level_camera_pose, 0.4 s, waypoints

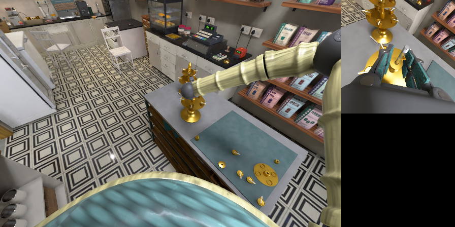R 163 551 693, 30 62 73, 93 0 -38, 31. Base. Camera 1642, 0 74 67, 100 0 0
R541638423530562573593500462031 B500500500

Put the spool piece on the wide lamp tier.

R541638423530562573593500462047
